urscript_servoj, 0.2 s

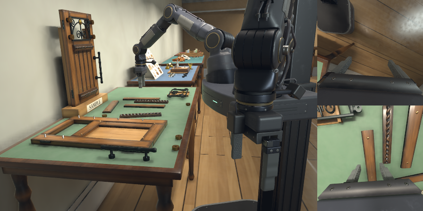R joints 51 47 -1 63 -14 54 -25, 393 -643 95, 0 0 -100, 35 94 0, 56. L joints 42 23 -14 107 -11 35 -46, 282 520 134, 0 0 -100, 0 100 0, 110. Torso joints 579. Base. Camera 517 934 385, -14 -96 -26, -99 15 -4
servoj([0.8961, 0.8210, -0.0242, 1.1062, -0.2387, 0.9461, -0.4360]) # right
rq_move(125) # right
servoj([0.7301, 0.3975, -0.2497, 1.8659, -0.1856, 0.6113, -0.8099]) # left
rq_move(0) # left
set_torso([0.579])
set_base([0.000, 0.000, 0.0000])

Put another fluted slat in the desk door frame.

servoj([0.9038, 0.9178, -0.0282, 1.0509, -0.2380, 0.9041, -0.4347]) # right
set_base([0.000, 0.000, 0.0001])
